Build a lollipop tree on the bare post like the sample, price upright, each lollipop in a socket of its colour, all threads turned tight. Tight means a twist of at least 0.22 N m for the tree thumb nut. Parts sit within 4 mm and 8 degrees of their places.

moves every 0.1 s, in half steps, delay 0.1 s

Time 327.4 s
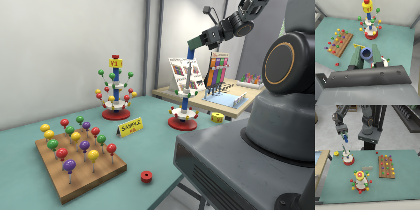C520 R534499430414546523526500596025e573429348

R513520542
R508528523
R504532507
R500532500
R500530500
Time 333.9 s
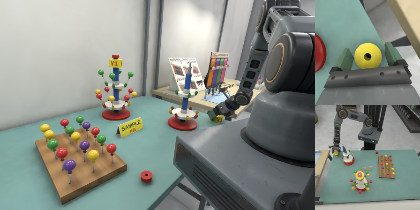C520 R589587459468577556587501549084e594473395

R500500500
hold
R500500500500500500460
R500500500500500500460
R500500500500500500460
hold
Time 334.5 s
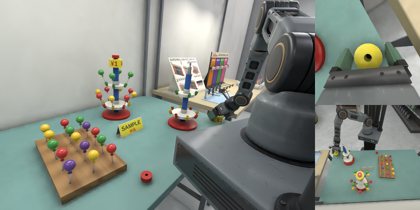C520 R589588459468577556587500549078e594473396

R500500500500500500460
R500500500500500500460
R500500500500500500460
R500500500500500500490
R500496500500500500490
R498480501500500500490
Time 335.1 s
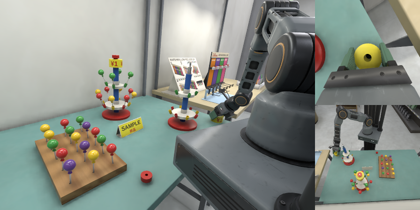C520 R589588459468577556587500549059e594473396

R495460503503504503500
R482444509506512509500
R468436513510520514500
R456422507507528513500
R453412496504532509500
